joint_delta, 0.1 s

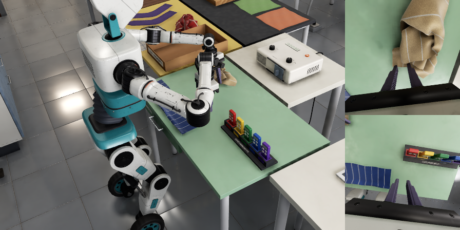R joints 76 67 -73 126 -92 97 -123, 360 -279 912, 0 0 -100, 0 -100 0, 26. L joints 68 4 -71 38 73 -75 125, 610 44 756, 4 -21 -98, 100 7 2, 33. Torso joints 340. Base. Camera -291 -1417 1999, 29 70 -65, 89 -45 -9

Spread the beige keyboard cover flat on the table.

R500499500498500500499500 L498492501482501503490490 B500500500
